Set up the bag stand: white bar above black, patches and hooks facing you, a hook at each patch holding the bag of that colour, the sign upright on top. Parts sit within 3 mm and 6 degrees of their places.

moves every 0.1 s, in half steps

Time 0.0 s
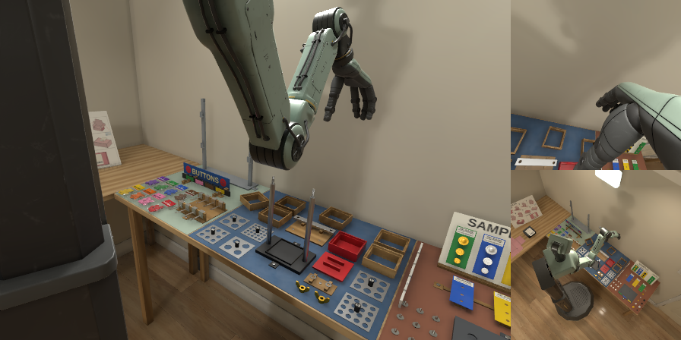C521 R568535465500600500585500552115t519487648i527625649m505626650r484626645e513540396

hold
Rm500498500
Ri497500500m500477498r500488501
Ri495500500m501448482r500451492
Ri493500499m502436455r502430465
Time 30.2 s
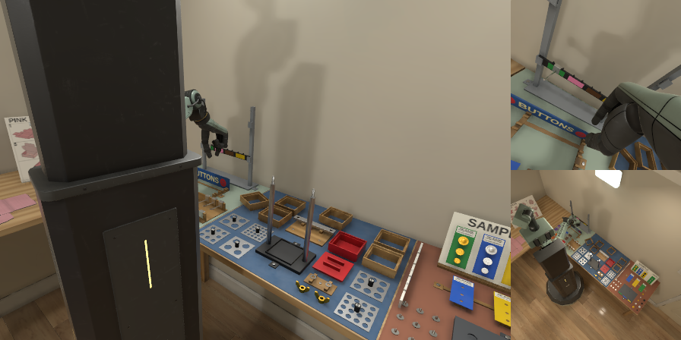C521 R459594538499600500570501572009t519537649i521576650m508552589r487548580e417553429

R505538407500500500500
R504540409501500498500
R501542410
R500540420
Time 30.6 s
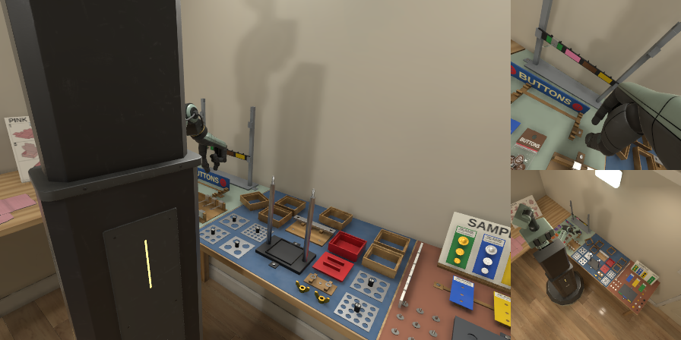C521 R460603514500600501569500572009t519537649i521576650m508552589r487548580e411557409

R500532441
R500520463
R500510484
R499504497
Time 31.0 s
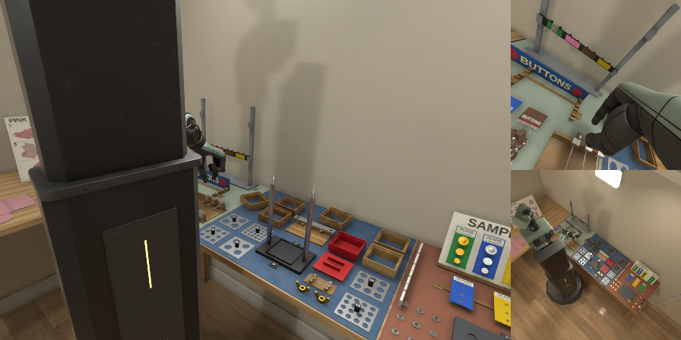C521 R460608505500600501569500572009t519537649i521576650m508552589r487548580e408557401

hold
hold
R497518496
R496540495
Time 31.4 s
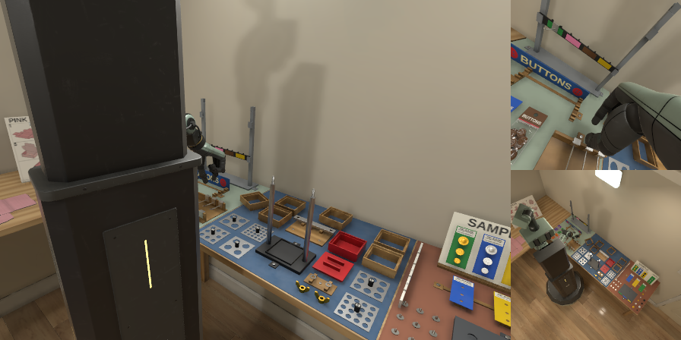C521 R460609505500600500569500572009t519537649i521576650m508552589r487548580e408557401

R492558493
R493568492
R496560495
R498540499
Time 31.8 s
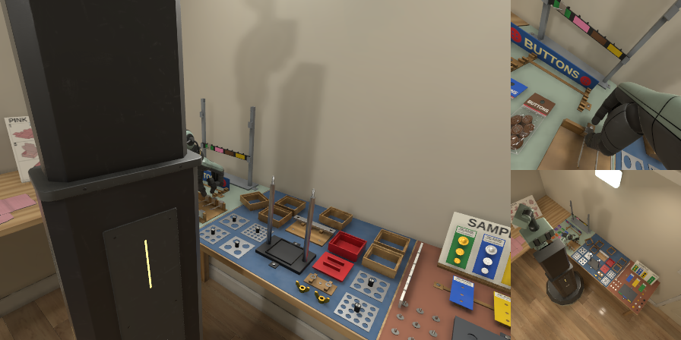C521 R458622504500600500569501572009t519537649i521576650m508552589r487548580e407557400

R500520500
hold
hold
Rt500502500i500497500
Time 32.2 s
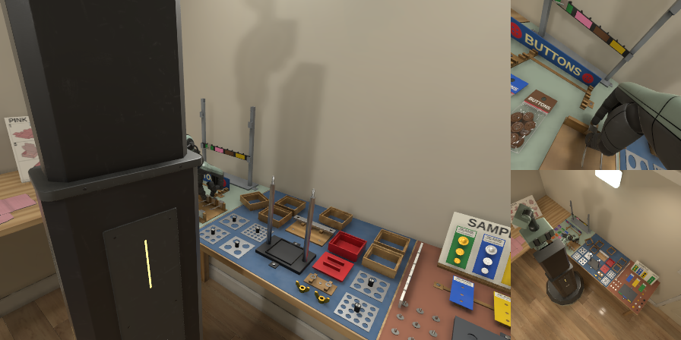C521 R458626504500600500569500572009t519536649i521576650m508552589r487548580e407557400

Rt500505500i500494500
hold
Rt500505500i501494500
Rt500500499i501494500
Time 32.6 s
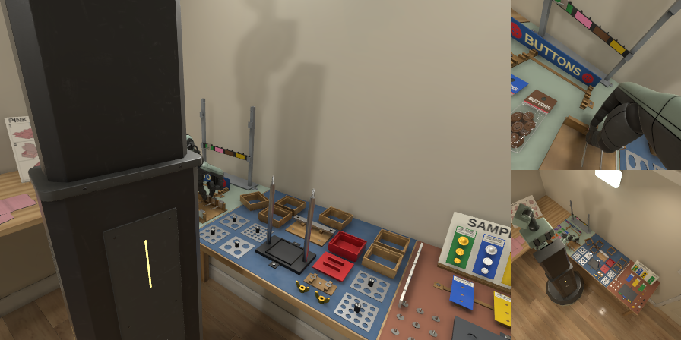C521 R458626504500600500569500572002t519541649i521570651m508552589r487548580e407557400

Rt500501500i500497500
Rt501506499i501494498m500500499r500500499
Rt501511497i502490496m500500496r500500497
R500498500t501514496i502488495r500500496
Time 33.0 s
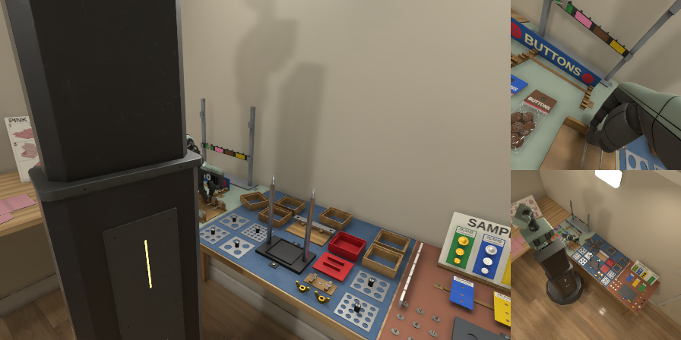C521 R458626504500600500569500572000t520541649i522568651m508552588r487548578e407557400

R500484500m500500496r500500496
R500468500t501514496i502487496m500500496r500500497
R500462504i502487496m500500496r500500497
R500460513m500500496r500501497
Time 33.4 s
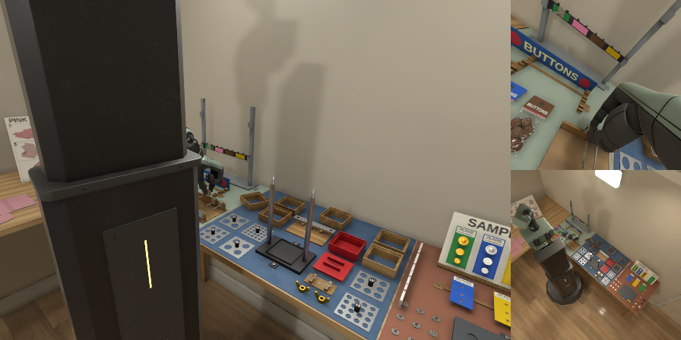C521 R458619504500600500570500572000t519542649i522568651m508553582r487548573e407557400

R499454531
R500448550t502513496m500500496r500501497
R500444564
R501440573m500501497r500501497
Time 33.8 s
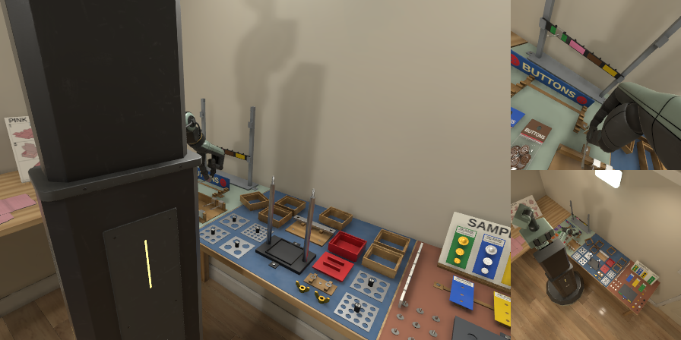C521 R458607516500600500570500572000t519542649i522568651m508553578r487550570e411557408

R503444579
R502450581497500501500
R501454585m500501499r500502499
R502458588
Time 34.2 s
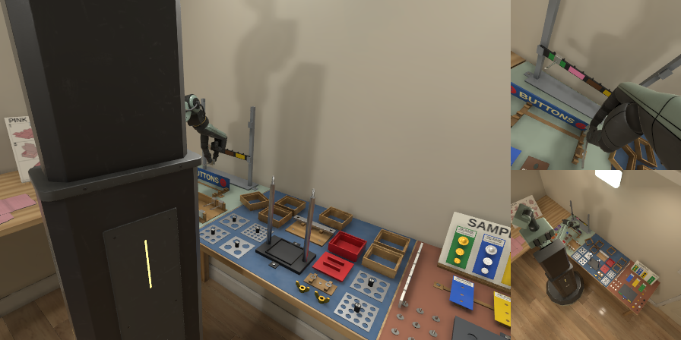C521 R458596535500600499570501572000t519542649i522568651m508554576r487551568e416554427

R504464589
R505468591
R507474592
R507478592501500503500
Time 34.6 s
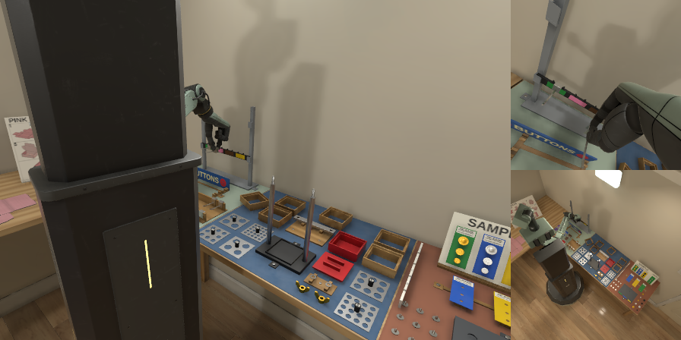C521 R460590555499600498570502572000t519542649i522568651m508555576r487552568e420547447

R505486591
R506492585
R506498565
R504500543
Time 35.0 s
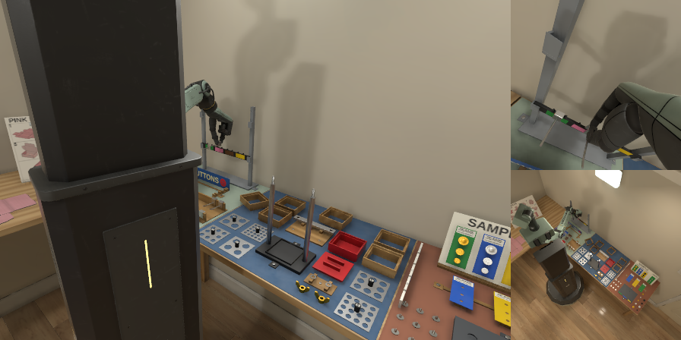C521 R461589572498600498569503572000t519542649i522568651m508555576r487552568e424536464

R501502519
hold
hold
R500500500500500500500
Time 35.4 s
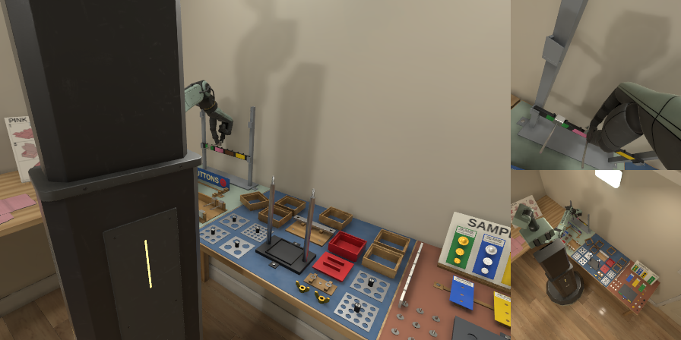C521 R461589574498600499569502572000t519542649i522568651m508555576r487552568e424535466

R500500500
R500502500
R502510501
R501520503503500499500
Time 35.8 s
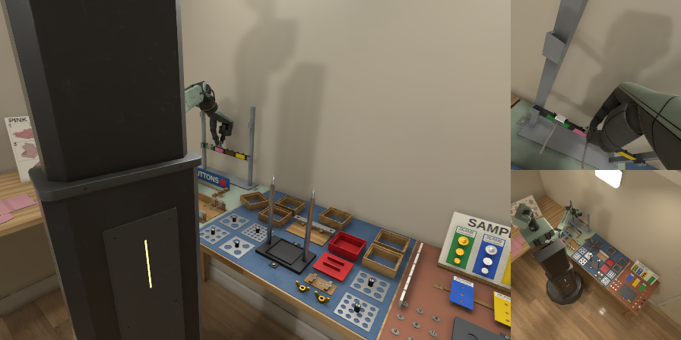C521 R461590574498600498569503572000t519542649i522568651m508555576r487552568e424534466

R501524503
R500524500
R500520500
R500518500
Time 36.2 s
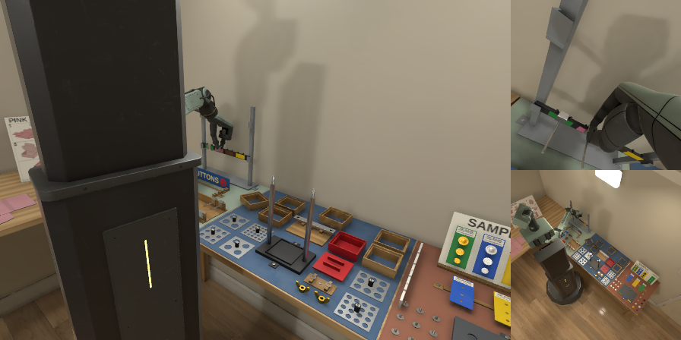C521 R461596574498600499570502572000t519542649i522568651m508555576r487552568e424534466

R500510500
hold
hold
Rt502507498i501493498
Rt500499500i500499500
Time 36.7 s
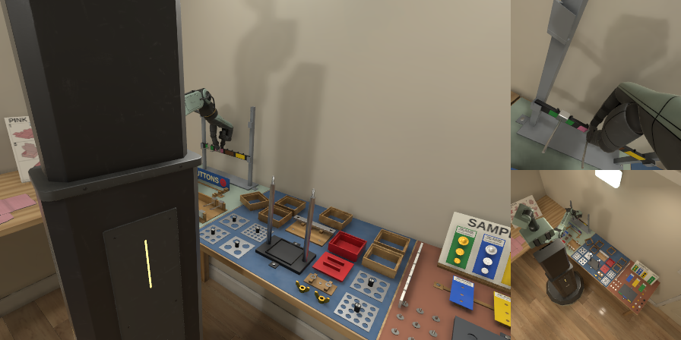C521 R461596574498600500569501572001t519542649i522568651m508555576r487552568e424534466

Ri500501500
hold
Rt500499500i500501500
Ri500501500
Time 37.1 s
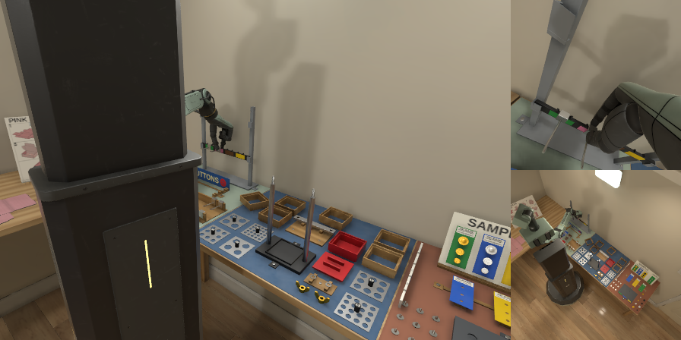C521 R461596574498600500569501572003t519540649i521570651m508555576r487552568e424534466

Rt500495500i499505500m500500501r500500501
Rt500494499i499507499m500501504r500498505
Rt500496500i499505500m500498508r500499506
Rt501500500i500502500m500496507r500499506
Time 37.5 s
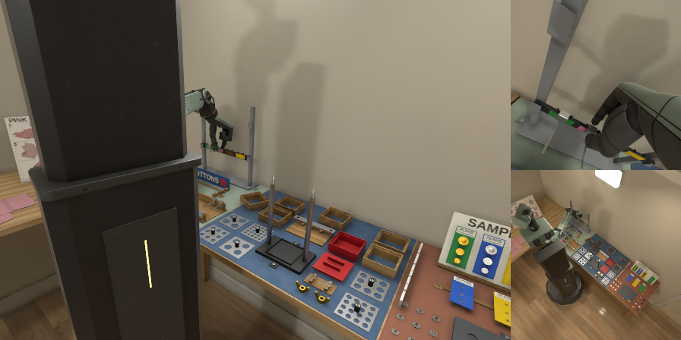C521 R461596574498600500569501572012t519535648i521576650m508554580r487551572e424534466

R500492500t500502500m500498507r500499506
R500476500m500500506r500498505
R500466496t500501500r500498504
R503470486
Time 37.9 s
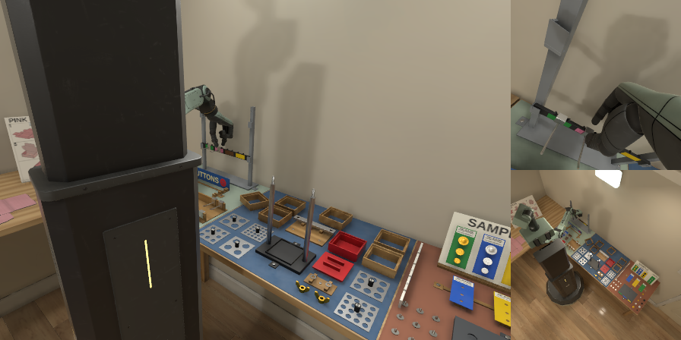C521 R461592574499600500569501572009t519536648i521576651m508552589r487549579e424535466

R508474465
R512476440
R514480421
R513488409
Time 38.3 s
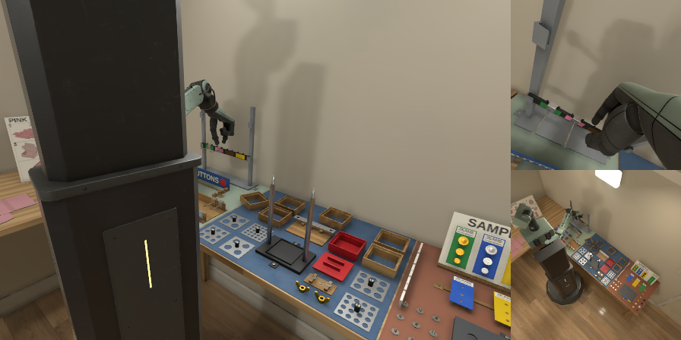C521 R464587562499600500570501572009t519537649i521576651m508552589r487548579e423542455

R512498402
R510508403
R509518405498500499500
R508524406
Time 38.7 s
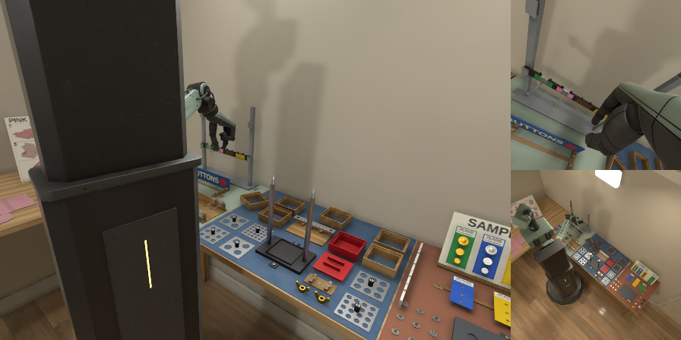C521 R466588541499600500569500572009t519537649i521576651m508552589r487548579e421551437

R506530405
R505536407
R503540411
R501544414500500500500
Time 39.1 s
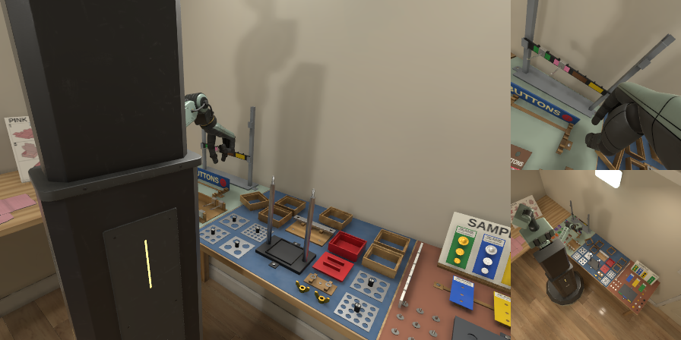C521 R467594522499600500569500572009t519537649i521576651m508552589r487548579e415556418

R499548418
R499552422
R499544436
R499532456
